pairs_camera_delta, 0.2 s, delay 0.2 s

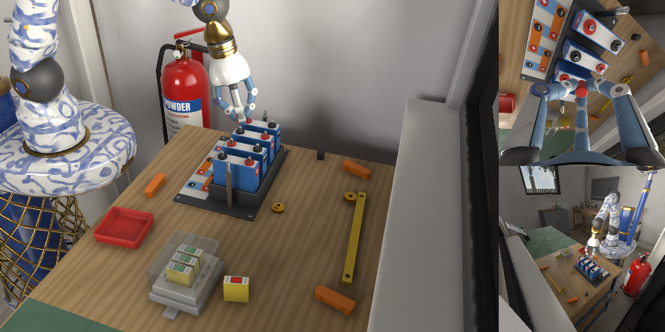R -19 -116 1001, 23 80 55, 90 4 -43, 12, tips 0 -15 145, 11 6 145, -13 7 145. Base. Camera 692, 0 -80 -61

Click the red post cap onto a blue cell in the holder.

position x=+14 y=-40 z=+66 rotation rx=+2.5 ry=-8.3 rz=+8.9 grip=+3 thumb thumb_x=+0 thumb_y=+23 thumb_z=-14 index index_x=-28 index_y=-14 index_z=-21 middle middle_x=+29 middle_y=-18 middle_z=-23 | base forward=+0 left=+0 turn_left=+0.0
